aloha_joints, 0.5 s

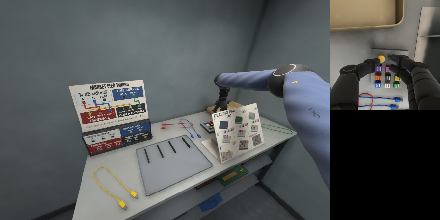R joints 109 19 -136 48 -73 39 -87, 1024 -357 76, -3 -1 -100, -91 -41 3, 25, tips 0 -24 177, 15 23 178, -15 23 178. Torso joints 550. Base. Camera 149 6 594, 88 11 -46, 12 -99 0
[1.898, 0.326, -2.374, 0.840, -1.273, 0.682, -1.515, 0.16, 0.000, -0.024, 0.177, 0.015, 0.023, 0.178, -0.015, 0.023, 0.178, 0.550, 0.000, 0.000, 0.000]

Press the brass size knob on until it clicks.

[1.894, 0.342, -2.371, 0.869, -1.277, 0.673, -1.511, 0.16, 0.000, -0.024, 0.177, 0.015, 0.023, 0.178, -0.015, 0.022, 0.178, 0.550, 0.000, 0.000, 0.000]
